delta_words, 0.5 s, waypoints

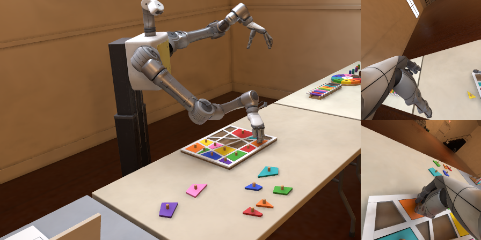R 367 854 1876, 0 100 1, 11 0 -99, 5, tips 16 38 135, 25 60 135, 7 60 135, -11 45 66. L 431 416 2222, 0 100 0, -97 0 24, 104, tips 9 10 133, 25 -112 135, 7 -113 135, -11 -113 131. Base. Camera 892, -2 35 93, 100 7 0

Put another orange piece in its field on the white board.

R right 0 tipaway 0 open 14t499492500i500508500m500510500r500500502 L right 0 B500500500
